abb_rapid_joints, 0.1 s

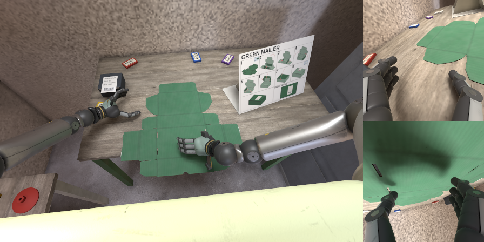R joints 62 47 -124 121 16 -50 1, 439 -90 849, 59 34 -73, -31 93 18, 112, tips 0 -66 145, 23 64 147, 0 64 147, -23 64 147. L joints 46 44 -84 63 2 27 127, 681 200 849, 58 -72 -38, -81 -49 -33, 110, tips 0 65 145, 23 -63 147, 0 -63 147, -23 -63 147. Torso joints 828. Base. Head -6 58. Camera 123 -7 1539, 52 -5 -85, -10 -100 0
T_ROB_R: MoveAbsJ [62.3,47.3,-123.9,121.2,15.6,-50.1,1.0], vmax, fine, tool0;
T_ROB_R: g_MoveTo 112.1;
T_ROB_R: Set_thumb [0.0,-65.8,145.1];
T_ROB_R: Set_index [23.0,64.1,146.7];
T_ROB_R: Set_middle [0.0,64.1,146.7];
T_ROB_R: Set_ring [-23.0,64.1,146.7];
T_ROB_L: MoveAbsJ [46.1,43.8,-84.3,62.9,2.2,27.2,127.3], vmax, fine, tool0;
T_ROB_L: g_MoveTo 109.7;
T_ROB_L: Set_thumb [0.0,64.5,144.8];
T_ROB_L: Set_index [23.0,-62.8,146.6];
T_ROB_L: Set_middle [0.0,-62.8,146.8];
T_ROB_L: Set_ring [-23.0,-62.8,146.8];
Set_torso [827.9];
Set_base [0.0,0.0,0.0];
Set_head [-5.7,58.3];

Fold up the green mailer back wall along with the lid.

T_ROB_R: MoveAbsJ [60.4,46.3,-124.8,121.6,20.3,-49.7,-10.3], vmax, fine, tool0;
T_ROB_R: g_MoveTo 114.7;
T_ROB_R: Set_thumb [0.0,-66.8,145.2];
T_ROB_R: Set_index [23.0,65.4,146.8];
T_ROB_R: Set_middle [0.0,65.4,146.8];
T_ROB_R: Set_ring [-23.0,65.4,146.7];
T_ROB_L: MoveAbsJ [46.0,43.7,-84.3,62.8,2.2,27.1,127.2], vmax, fine, tool0;
T_ROB_L: g_MoveTo 110.0;
T_ROB_L: Set_thumb [0.0,64.8,144.7];
T_ROB_L: Set_index [23.0,-63.2,146.5];
T_ROB_L: Set_middle [0.0,-63.2,146.7];
T_ROB_L: Set_ring [-23.0,-63.2,146.7];
Set_base [-0.1,-0.1,0.0];
Set_head [-5.9,58.3];
